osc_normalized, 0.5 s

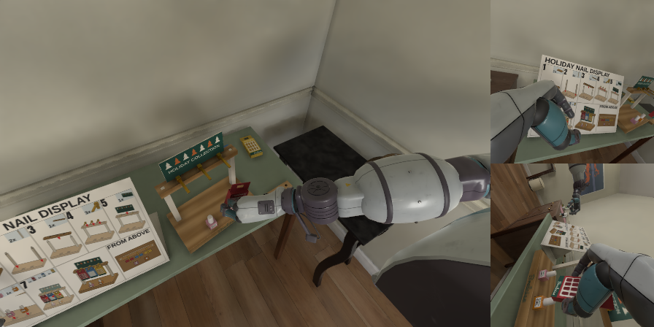R 455 -131 932, 69 22 -69, 0 95 31, 32, tips 22 21 153, 21 94 155, 9 55 79. L 343 427 963, 10 -76 -65, -99 -13 0, 15, tips 22 -33 153, 23 -84 155, 9 -54 93. Base. Camera 140 -30 1511, 60 -25 -76, -38 -92 0

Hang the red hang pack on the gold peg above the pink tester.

[-0.022, 0.376, 0.034, -0.272, -0.082, 0.285, 0.71, 0.000, 0.000, 0.000, 0.000, 0.000, 0.000, 0.000, 0.000, 0.000, 0.000, 0.000, 0.000, 0.000, 0.000, 0.000, 0.75, 0.000, 0.000, 0.000, 0.000, 0.000, 0.000, 0.000, 0.000, 0.000, 0.000, 0.000, 0.000]
